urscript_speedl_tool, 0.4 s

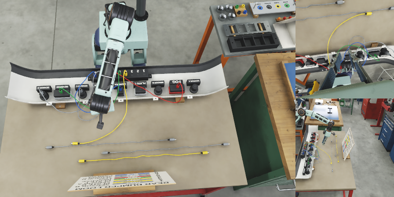R -151 1196 486, -8 94 32, -97 0 -23, 29. Base. Camera 1397, 4 91 41, 100 -5 0

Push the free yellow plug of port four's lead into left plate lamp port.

speedl(in_tool([0.046, 0.159, 0.006, -0.46, -0.39, -1.00]), a=5)
rq_move(201)
set_base([0.000, 0.000, 0.000])
